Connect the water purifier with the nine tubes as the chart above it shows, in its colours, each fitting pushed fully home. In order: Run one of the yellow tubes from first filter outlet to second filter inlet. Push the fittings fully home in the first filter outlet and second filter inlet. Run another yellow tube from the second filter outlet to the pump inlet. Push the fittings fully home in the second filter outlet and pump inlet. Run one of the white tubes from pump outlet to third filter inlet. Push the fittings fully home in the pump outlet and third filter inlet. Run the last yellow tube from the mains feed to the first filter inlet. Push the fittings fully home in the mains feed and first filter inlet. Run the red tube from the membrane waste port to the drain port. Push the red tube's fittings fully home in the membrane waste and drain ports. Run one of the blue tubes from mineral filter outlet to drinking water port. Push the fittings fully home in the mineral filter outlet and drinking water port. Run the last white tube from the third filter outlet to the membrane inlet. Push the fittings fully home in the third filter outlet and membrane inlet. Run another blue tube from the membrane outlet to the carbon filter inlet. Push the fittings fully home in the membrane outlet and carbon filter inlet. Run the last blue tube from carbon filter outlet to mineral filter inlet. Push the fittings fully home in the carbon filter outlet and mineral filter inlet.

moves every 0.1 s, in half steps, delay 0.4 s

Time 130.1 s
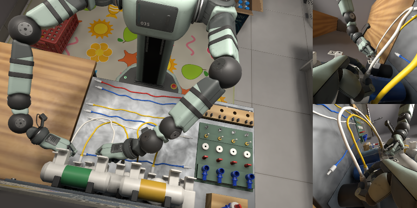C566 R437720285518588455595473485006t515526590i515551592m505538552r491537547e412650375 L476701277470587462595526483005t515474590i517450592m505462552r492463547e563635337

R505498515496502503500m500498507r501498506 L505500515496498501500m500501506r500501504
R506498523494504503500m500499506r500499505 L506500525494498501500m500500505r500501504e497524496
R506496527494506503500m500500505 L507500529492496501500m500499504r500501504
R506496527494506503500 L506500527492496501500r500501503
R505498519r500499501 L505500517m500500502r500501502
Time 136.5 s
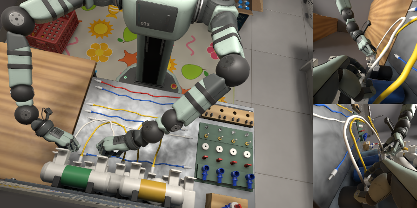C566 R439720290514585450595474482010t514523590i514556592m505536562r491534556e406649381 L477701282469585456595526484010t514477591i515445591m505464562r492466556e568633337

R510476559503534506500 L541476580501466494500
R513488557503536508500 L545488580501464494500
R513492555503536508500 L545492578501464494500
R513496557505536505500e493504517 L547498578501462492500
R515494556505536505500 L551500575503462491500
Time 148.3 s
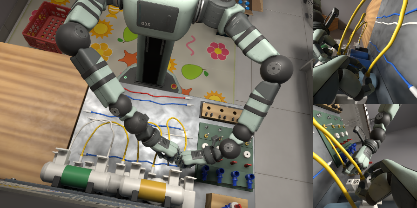C566 R529701278514587453595475482003t515528590i516548591m506538552r491537546e455632355 L544719275470587461595527485003t515473591i517452592m506462553r491463546e607641346

R496500501 L498498500
hold
L499498506
hold
L499498506
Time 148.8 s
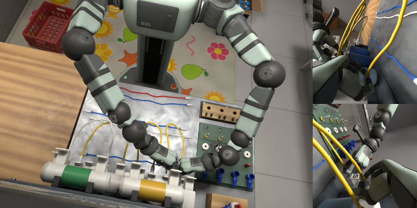C566 R528703272514587453595474481003t515528590i515548591m506538552r491537547e458636354 L544720270470587461596526486003t515473591i515452591m506462553r491463546e603645343

R499500504 L497498505
R498500502 L495500505
R500500502 L495500505
R500500502 L494500503
R498500500 L494498501
R496500501 L496498501
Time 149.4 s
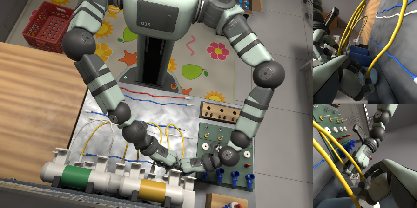C566 R528702272514587453595474481003t515528590i515548591m506538552r491537546e458636354 L544720270471587461596526486003t515473591i515452591m506462553r491463546e603645343

R496500499 L498498500
R496500501 L498498500
R496500503t501507497i501493496r500500501
Rt500506497i501494496
Rt500507497 Lt501490495i502508495
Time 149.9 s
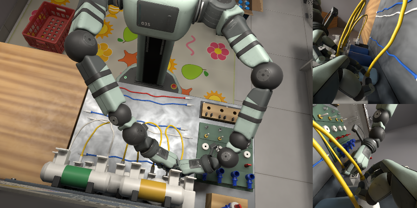C566 R528702270514587453595474481003t515528590i515548591m506538552r491537546e460637353 L543720269470587461596526486003t515473591i515452591m506462553r491463546e601646342

Rt501509496i502492495 Lt501489494i502510494
Rt501511495i502490494 Lt501486493i502512493r500500501
R495500505t501512494i502489493 L498498502t501485493i502513492
R494500503t501514493i502487492 L500496502t502484492i503515491
R492500499 L500496498
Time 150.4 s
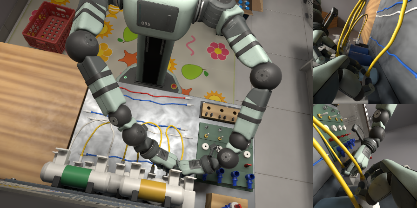C566 R528702270514587453595474481003t515528590i515548591m506538552r491537547e460638353 L543720268470587461596526486003t515472591i516452591m506462553r491463546e601647342

R491500497t501514493 L501496494i502515490
R491500493 L501496492
R491502491 L500496490
hold
R494500501 L500496500
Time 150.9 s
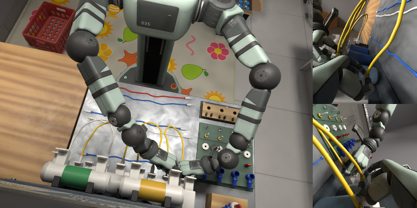C566 R527702269515587453595474482003t515528590i517548591m506538552r491537547e460638353 L543720268470587461595526486002t515472590i515452592m506462553r491463547e600647342

R495500505 L499496504
R497500509 L499496506
L497496509
hold
hold
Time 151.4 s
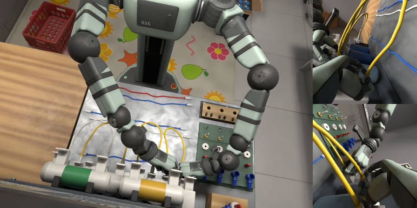C566 R527703268515587453595474482002t515528589i517548591m506538552r491537547e461639353 L543720267470587461596526486002t515471590i516452592m506462553r491463547e599648342

Lt501489495i501512493r500500499
Rt502510495i501489493 Lt501494497i501507495
Rt500504499i500496498 Lt500498499i500503499r500500499
Rt500499500i500501500 Lt500500499i499500500r500500501
Lt500500499i499499501r500500501
Rt500499500i500501500 Li499499500
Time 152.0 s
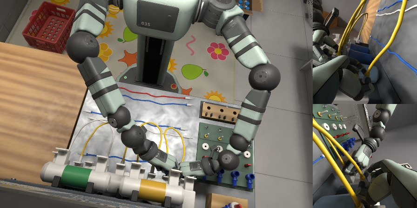C566 R527703268514587453595474481002t515528589i517548591m506538552r491537547e461639353 L543720267471587461596526486002t515471590i517452592m506462553r491463547e600647342

Rt500499500 Lt500501500i499499500
Rt500497500i500503500 Lt500503500i500497499
Rt500496500 Lt500504500i500495499
Rt500497500 Li500496500
Rt500499500i500502500m500499502r500499502 Lt500501500i499497500m500501504r500502503
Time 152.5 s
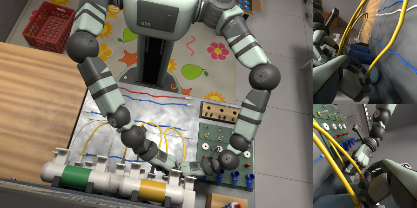C566 R527703268514587453595474481005t515527590i517550592m506538552r491537547e461638353 L543720267471587461596526486005t515474590i516451592m506462553r491463547e600647342

R498500511 L499498508t500498500m500502506r500501504
R499500518498500500500 L501498516496502501500m500502506r500501504
R502500526496500501500i499501500m500500502r500499502 L500498524494502499500m500500505r500501504
R503500530494500499500t500501501m500500505r500499504 L502498528494502499500m500499504r500501504
R503500530494500499500i499501500m500500505r500499504 L502498526494502499500r500501503
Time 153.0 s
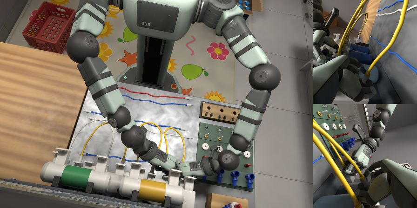C566 R527703268514587453595474481009t515524590i517553592m506538553r491536548e461638353 L543720267471587461596526486011t515477590i515446592m506463555r492464549e600647342

R502500522i499500500m500500505r500499504 L501498520
R500500510m500500504
Rr500500502 Lr500500501
hold
Rr500500501
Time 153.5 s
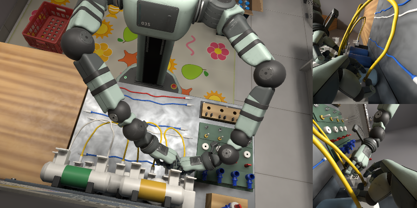C566 R528703273514585450595474482009t515524590i516555592m506537558r491534552e458636354 L544720271470585458595526484009t515475590i515445592m506463562r492466554e603645343

hold
R497500507 L497496507
R495500507 L497496505
hold
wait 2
R499500504t500501500i500498500 L499500506498498500500t500499500i500502500
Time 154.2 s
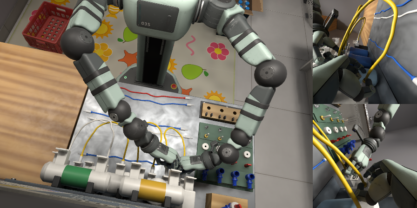C566 R528703273514585450595474482009t515524591i515554592m506537562r491534555e458635354 L544720271470585457595525484009t515475590i515445592m505463562r492466556e604644344

R501500504t499505500i500495500 L501500508t500496500i500505500
hold
Ri501495500 L499498506i500505500
Rt500502500i500495500 Li501505500
Ri500495500 Lt500499500i501505500
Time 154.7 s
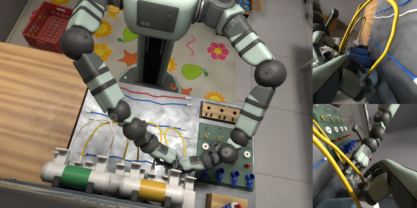C566 R528703273514585450595474482008t515525591i515553592m506537562r491534555e457635354 L544720271470585457595526484008t515475590i515446592m505463562r492466556e603644344

Rt500503500i500495500 Lt500498500i501505500
Rt500504499i501495499 Lt500497500i500505499
R496500499t500505499i501495498 L498498498t500496500i501505499
R495500493t500501499i501494498 L495498495t500495500i501505499
Rt500506497i501494497r500500499 L497498494t500497499i501503498
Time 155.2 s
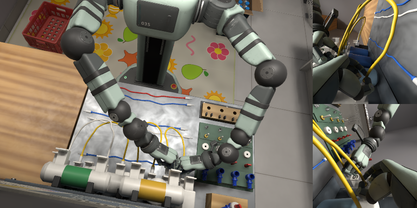C566 R528703273514585450595474482000t514529591i515546592m506537562r491534555e458635354 L544720271470585457595526484000t515471590i516454592m506463562r492466556e604644344

Rt501511494i502490494m500500497r500500497 L497498496t500492495i501508494m500500498r500500498
Rt502516491i503487490 Lt501486492i502513490m500500497
Lt501485492i502514490r500500497
Ri503487491m500500497r500500498 Lm500500497
Rr500500498 Lr500500498
